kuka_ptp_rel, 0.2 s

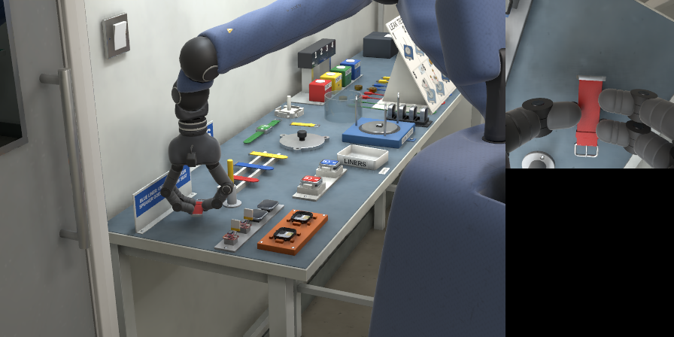R joints 126 3 -116 95 -64 33 130, 721 150 33, 0 0 -100, 63 78 0, 14, tips 0 -19 159, 15 17 160, -15 17 160. Torso joints 446. Base. Camera -744 992 768, 77 -52 -36, -57 -82 -3

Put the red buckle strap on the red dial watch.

PTP_REL {A1 3.84, A2 1.59, A3 -1.51, A4 0.55, A5 0.65, A6 3.80, A7 -9.75}
GRIP(0.0)
SET_thumb({thumb_x 0.0, thumb_y 2.4, thumb_z -1.1})
SET_index({index_x 0.0, index_y -1.2, index_z -0.9})
SET_middle({middle_x 0.0, middle_y -1.4, middle_z -0.4})
